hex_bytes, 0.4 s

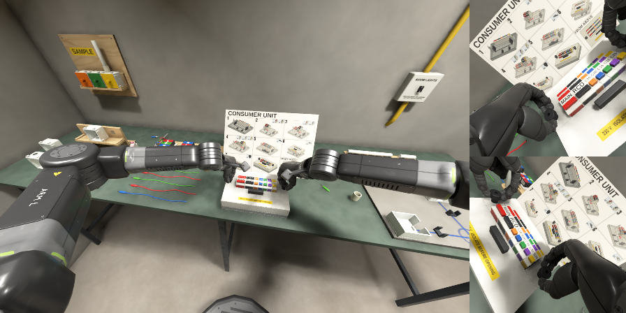R 197 485 403, -1 100 0, -29 0 96, 18, tips 15 28 124, 24 61 125, 6 61 125, -10 43 56, -22 42 51. L -25 484 438, 0 100 1, -33 1 -94, 18, tips 16 -31 124, 23 -64 125, 6 -63 125, -10 -43 56, -22 -42 51. Base. Head 10 39. Camera 574, 0 65 76, 100 0 0

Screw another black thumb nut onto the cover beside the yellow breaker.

8018048027FA7F2932F628008008008008008008008008008008008008008008007FB7FD8038037FC928F64800800800800800800800800800800800800800800800800800800800800
